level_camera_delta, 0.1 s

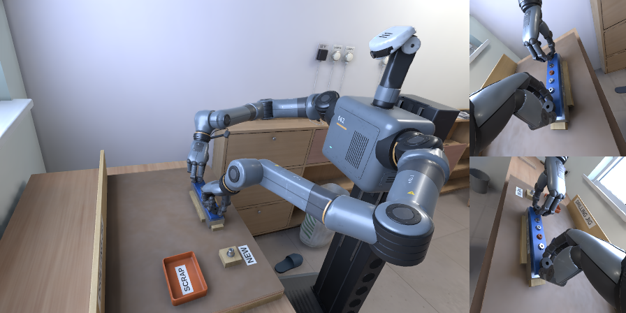R -72 536 835, 0 100 0, -18 0 -98, 21, tips 18 29 123, 25 66 124, 6 65 124, -13 41 58. L 2 537 659, 1 100 0, 73 -1 -68, 21, tips 17 -28 123, 25 -67 124, 6 -65 124, -13 -41 58. Base. Camera 637, 5 46 89, 99 -12 0

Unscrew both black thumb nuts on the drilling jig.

R499498500499456500485t500508498i500495499m500497498r500501499 L499499501500457500485t501491498i500504499m500504499r500500500
